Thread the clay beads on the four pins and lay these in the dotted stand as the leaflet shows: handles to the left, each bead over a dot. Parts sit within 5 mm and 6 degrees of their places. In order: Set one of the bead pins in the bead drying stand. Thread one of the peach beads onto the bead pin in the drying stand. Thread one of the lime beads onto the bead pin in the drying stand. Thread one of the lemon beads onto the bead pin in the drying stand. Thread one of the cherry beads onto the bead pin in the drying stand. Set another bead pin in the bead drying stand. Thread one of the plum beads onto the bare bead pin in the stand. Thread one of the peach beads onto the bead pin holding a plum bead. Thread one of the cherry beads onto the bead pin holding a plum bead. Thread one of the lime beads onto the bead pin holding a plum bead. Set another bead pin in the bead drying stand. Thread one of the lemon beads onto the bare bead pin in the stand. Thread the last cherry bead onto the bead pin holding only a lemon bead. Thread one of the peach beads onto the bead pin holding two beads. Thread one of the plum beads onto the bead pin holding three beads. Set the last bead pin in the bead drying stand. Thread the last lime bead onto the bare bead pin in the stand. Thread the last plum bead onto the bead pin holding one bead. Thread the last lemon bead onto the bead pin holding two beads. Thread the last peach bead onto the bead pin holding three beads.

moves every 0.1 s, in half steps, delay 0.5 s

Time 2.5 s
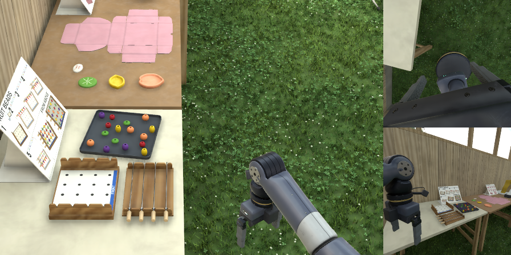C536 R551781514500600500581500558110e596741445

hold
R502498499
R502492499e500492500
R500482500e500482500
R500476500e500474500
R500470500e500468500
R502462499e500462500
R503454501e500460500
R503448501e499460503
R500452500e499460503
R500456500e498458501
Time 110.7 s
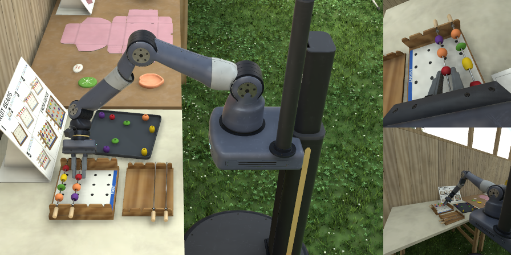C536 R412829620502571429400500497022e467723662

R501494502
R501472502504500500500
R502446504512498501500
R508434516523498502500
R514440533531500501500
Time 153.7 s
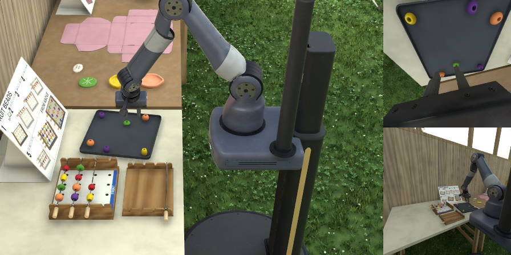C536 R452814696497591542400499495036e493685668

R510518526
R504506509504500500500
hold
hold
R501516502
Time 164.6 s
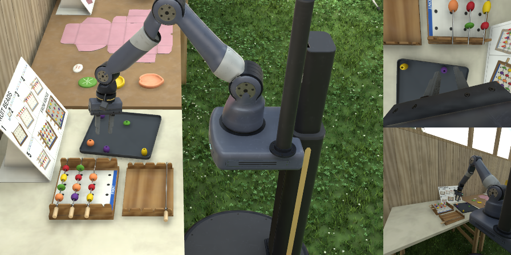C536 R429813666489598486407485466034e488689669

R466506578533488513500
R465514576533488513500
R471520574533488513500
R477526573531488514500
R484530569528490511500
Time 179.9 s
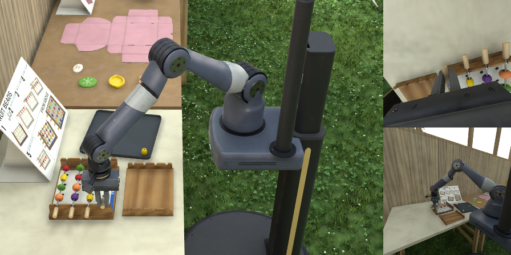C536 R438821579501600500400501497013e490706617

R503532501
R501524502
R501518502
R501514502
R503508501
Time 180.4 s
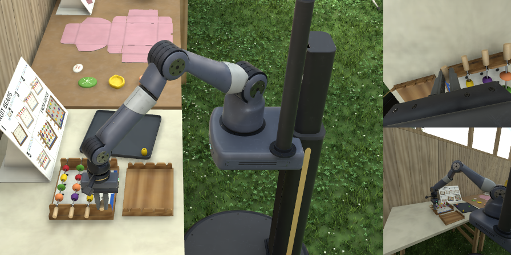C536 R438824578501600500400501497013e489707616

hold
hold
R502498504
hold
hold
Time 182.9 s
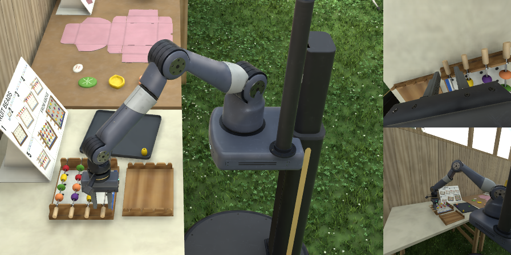C536 R438820580500600501400500497036e489707617

R507500607521500501500
R506500610521500501500
R505500608522498500500
R507498607522498500500
R506498606521500501500
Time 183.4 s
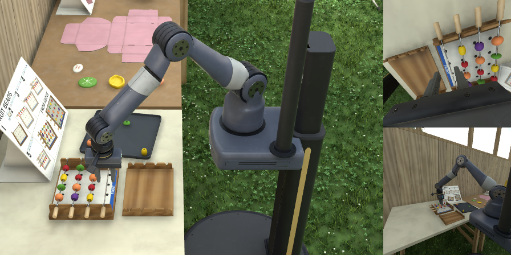C536 R439812603499599517400500496036e492697625

R506498606521500501500
R505500608521500501500
R505500608521500501500
R507498607521500501500
R507498607521498501500
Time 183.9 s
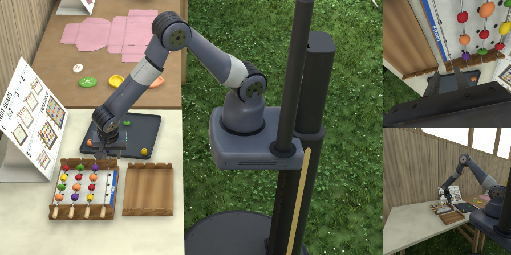C536 R440812632498594535400500495036e491693634

R505500608521498501500
R504502607521500501500
R506502606520500499500
R505508604518500500500
R505520604516500501500
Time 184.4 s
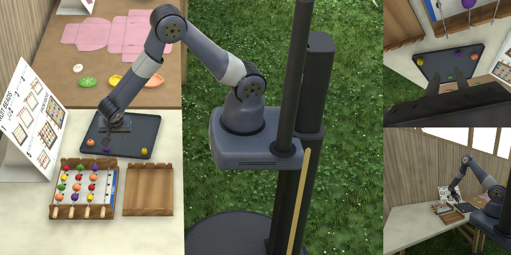C536 R441813662497585552400500495036e488692644

R506532601512500501500
R505542599509500500500
R505542584
R504538564503498501500
R504526540
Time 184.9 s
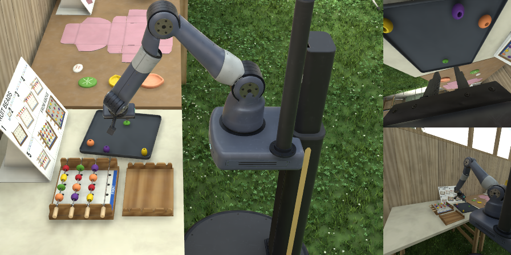C536 R442814691497575566400500495036e484694655

R501510517501500502500
hold
hold
hold
hold
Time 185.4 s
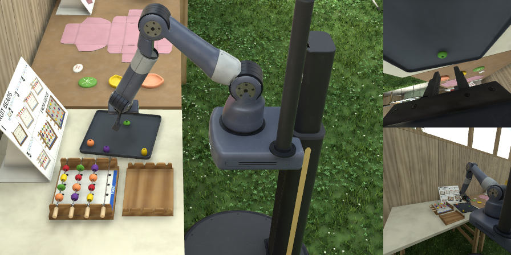C536 R443825714496571570400501494036e477703669

R502516499
R502532499
R502538499
R503538501
R503530501
R502522499
R502512499
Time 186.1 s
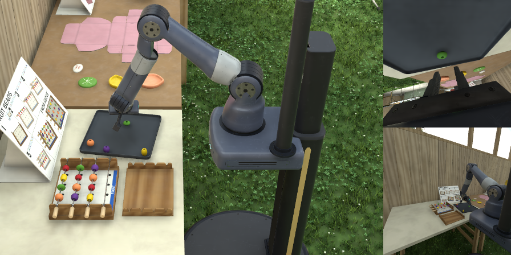C536 R443827715496571571400500494036e475706671

hold
hold
R503498501500500500464
hold
hold
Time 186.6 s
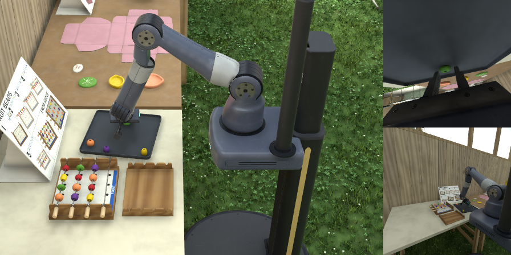C536 R443836715496571571400500494036e471714671

hold
R502494499
R502472499493500499500
R502448499487500500500
R499430494480500501500
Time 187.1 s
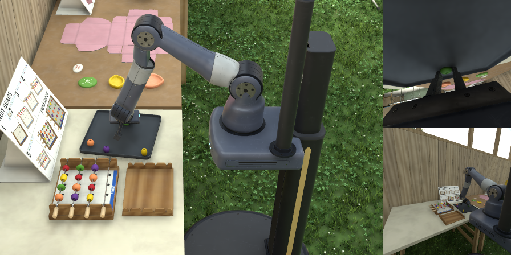C536 R443836715496571571400500494027e471714671

R497424479475500499500
R493444448471502499500
R490476418469502499500
R484492401469500499500
R482498398468500498500
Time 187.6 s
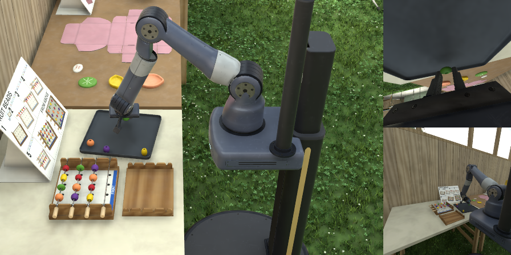C536 R443829714496575566400500494026e475707672

R484500397468500498500
R485502399469500499500
R487504409467500500500
R488506419464502499500
R492508437462502498500
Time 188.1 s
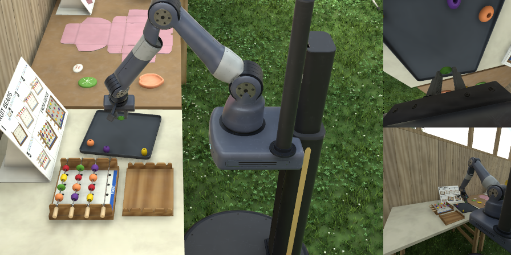C536 R440819695497591542400500495026e485693668

R497510453462500498500
R498512463462500498500
R499512470463502498500
R501514473463502498500
R501512475462500498500
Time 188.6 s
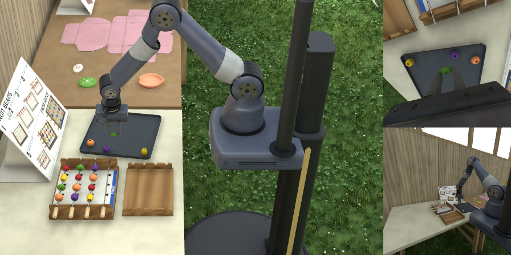C536 R436820670499599513400499495026e485692663

R502512477462500500500
R503512479462500500500
R503514479463500498500
R501512479463502498500
R503512479463502498500
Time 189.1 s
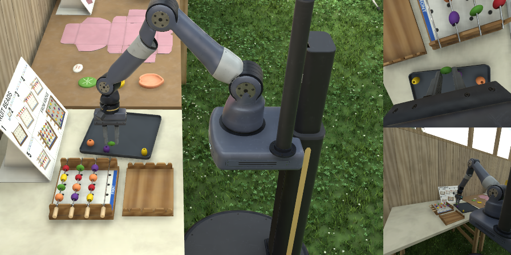C536 R435823660501597477400500496026e483695669

R502512481464500499500
R501508484471500500500
R501506488478500500500
R504502494
hold
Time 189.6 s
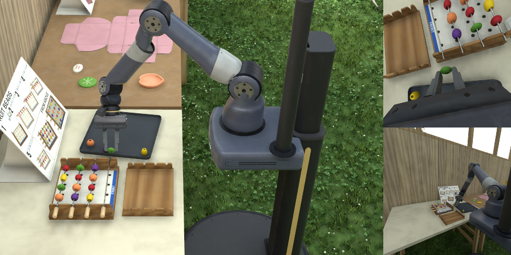C536 R435827654502584445400500497026e478704677

hold
hold
hold
R502498495
R502498490498502501500
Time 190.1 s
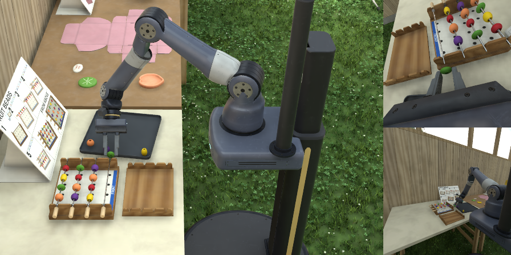C536 R435829651503571429400500496026e474713683

R502498486
R503498483500500500500
R502498481
R503498483
R502490490504500500500
R503478496507500501500
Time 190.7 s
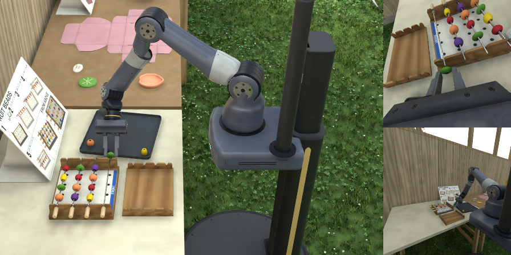C536 R435829649502570429400500497026e474712682

R502472499510500502500
R501470497512500501500
R504476489511500499500
R504484480506500499500
R502494472
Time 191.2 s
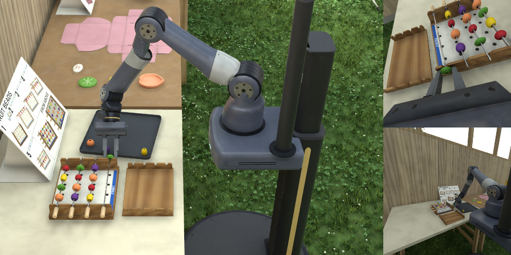C536 R436827645502572431400500497026e474711679

R501502469
R502516468494500501500
R503526465489500501500
R502530462487500500500
R503526454487500500500
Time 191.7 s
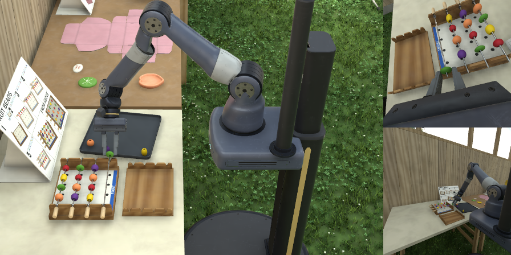C536 R436822642502577437400500497026e478703674

R505514440
R503502428
R503498419
R504498416
R503498414
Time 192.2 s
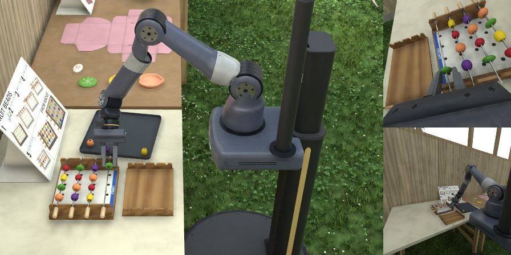C536 R436828632502572431400500497026e474708670

R503498419
R504498429
R505498445
R503498470
hold
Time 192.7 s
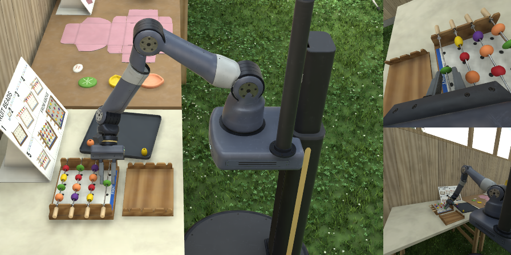C536 R437829610503571430400500497026e472711657

hold
hold
hold
hold
hold
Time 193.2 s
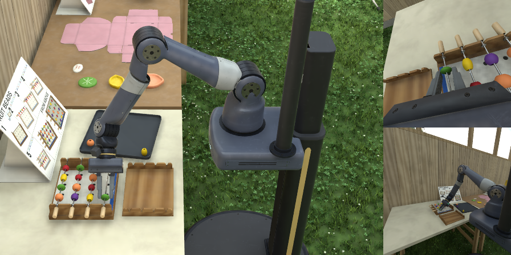C536 R437829595502571429400500497026e474711646

hold
hold
hold
hold
hold
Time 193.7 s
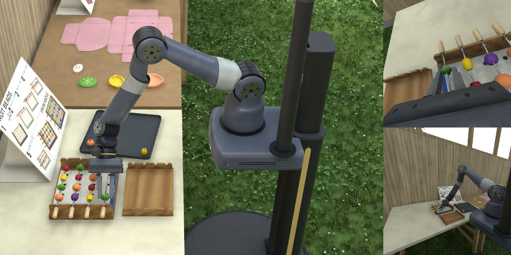C536 R437829595502571429400500497026e474711646

hold
hold
hold
hold
R503498501500500500514
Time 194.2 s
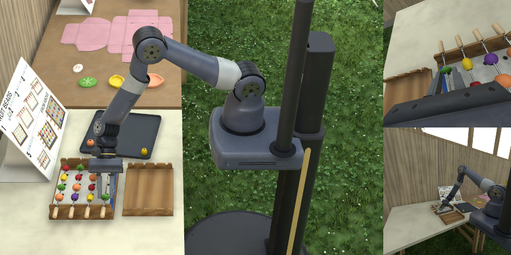C536 R437829595502571429400500497026e474711646

R503498501500500500508
hold
hold
R501490502499502498500
R501466502501508493500
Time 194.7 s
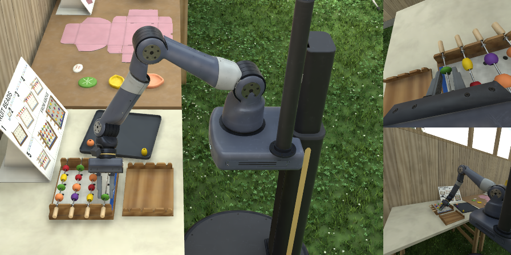C536 R437829595502571429400500497026e474711646

R504446505502514486500
R505442511502520481500
R502452519502524477500
R501468526503526474500
R500480529503526474500
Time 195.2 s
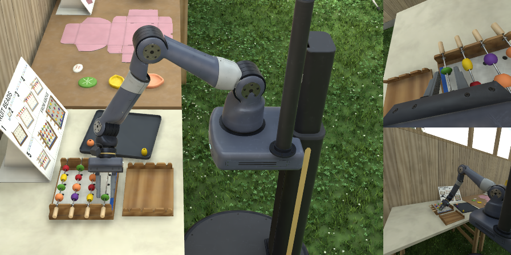C536 R437827595502571429400502498034e474711646

R501492530501524475500
R502496532501526475500
R501498535503526474500
R500498533503526474500
R500498533503526474500
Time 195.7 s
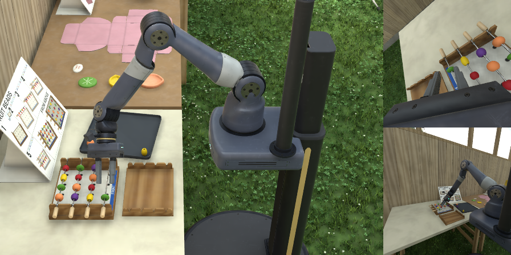C536 R438815600502572431405522520034e480701649

R502498532503526474500
R500498533503526474500
R500498533503526474500
R500498533503526474500
R500498533503526474500
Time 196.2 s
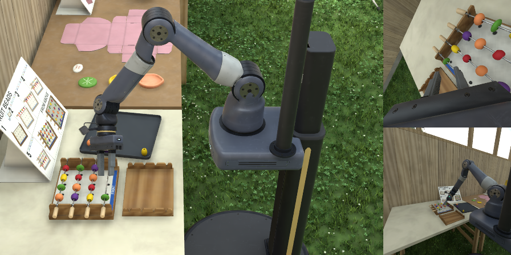C536 R437815609503574432421543543034e480699654

R499498531503526474500
R498498532503526474500
R499496531503524474500
R499498531503526474500
R499498531503526474500
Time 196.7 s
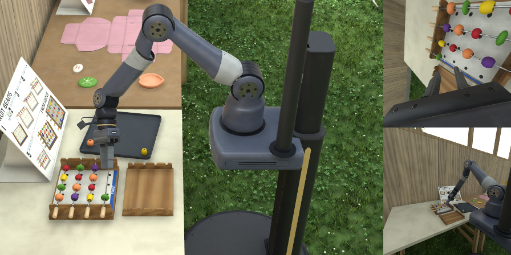C536 R437814618505575434447558561034e480699659

R498498532503526474500
R498498532504524476500
R499496529504524476500
R498496532503526474500
R498498532501526475500
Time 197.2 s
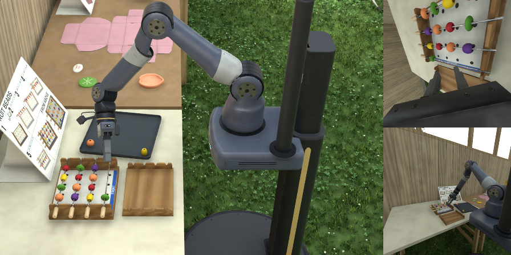C536 R436814626508575435480565573034e479699664

R496500533503526474500
R497500530503526474500
R497500530503526474500
R498502532503526474500
R496504533504526476500
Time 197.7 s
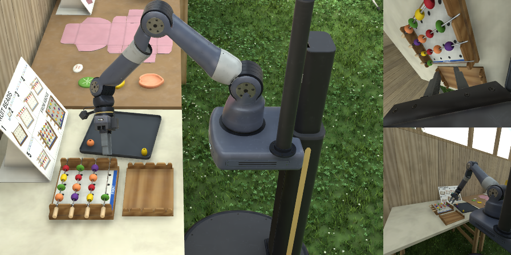C536 R435814635510575435514564576034e479700669

R495506531504526476500
R495508531503526474500
R496508533503526474500
R496508533503526474500
R494512534501526475500
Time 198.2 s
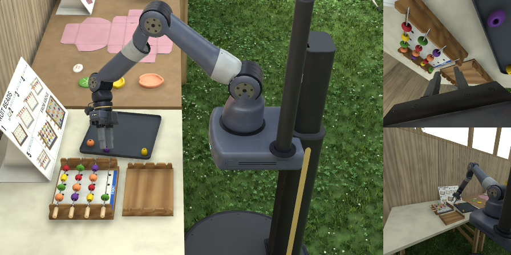C536 R433814644513574434548553570034e478703674

R494514534501526475500
R496516533503524474500
R496518533504524476500
R494518534504526476500
R494518534503526474500
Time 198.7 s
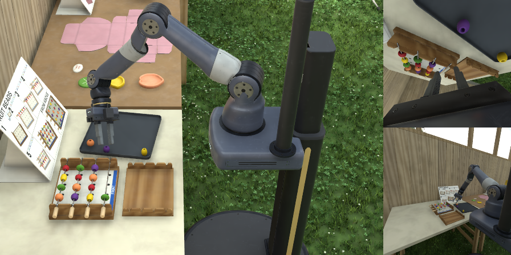C536 R432817653515573433575536556034e476707680

R495520531504524476500
R497516526502520481500
R498510519502514486500
R500504509501506493500
hold
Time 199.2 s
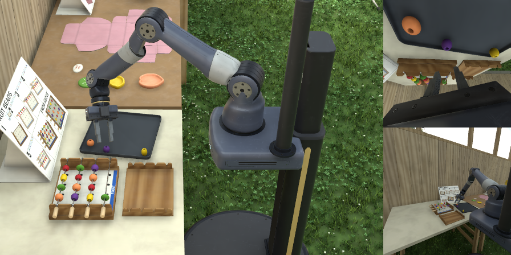C536 R429822662516571432593513535034e474715686

hold
hold
hold
hold
R502498499
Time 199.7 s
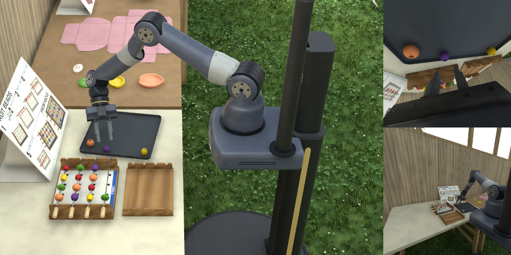C536 R428825667517570431597499523034e472720690

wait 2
R506514499500502500495
R508528498
R506534499
R503532501
R503526501
R503520501
R502510499
hold
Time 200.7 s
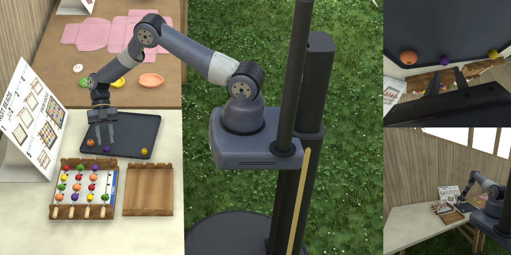C536 R429829667516570431597500522034e472722690

hold
hold
hold
hold
R503498501501500502471
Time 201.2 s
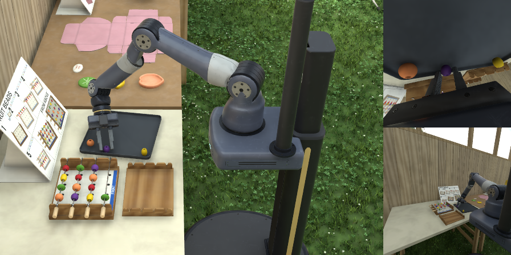C536 R429835667516570431597500522029e470727691

hold
R500498500500500500500
hold
R503492501500496504500
R504480500498490510500
R505468502497482517500
R507460501498476523500
R507456501497474526500
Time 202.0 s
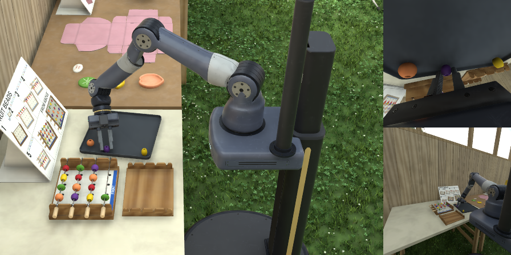C536 R429835667516571431597500522023e470727691

R507454501496474524500
R505454502496474524500
R505454502497474526500
R507456501497474526500
R508460498497474526500
